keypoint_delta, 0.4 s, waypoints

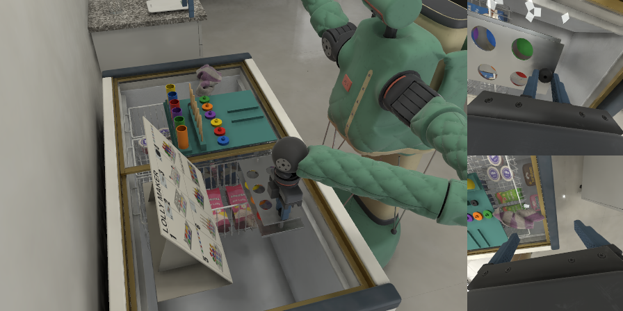R -189 633 1605, 0 100 0, -32 0 95, 110. L 135 837 699, 0 100 0, 29 0 -96, 26. Base. Camera 906, 0 67 74, 100 0 0

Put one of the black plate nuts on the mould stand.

R500500500 L500503500488501525510501477 B500500500
